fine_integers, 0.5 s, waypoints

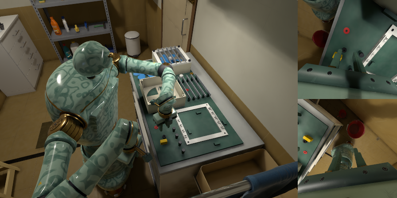R 388 -252 993, 0 -1 -100, -17 -98 0, 38. L 472 -9 903, -1 1 -100, 73 68 0, 34. Base. Camera 549 -506 1659, -20 65 -73, 97 25 -4
38798,-25178,99273,31245,-2751,76,3778,47236,-874,90311,-12567,-28694,-102,3373,0,0,0

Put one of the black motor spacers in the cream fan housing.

38722,-25139,99280,31237,-2735,91,3778,47834,-2844,87589,-14071,-28131,-35,3373,2,-15,-3
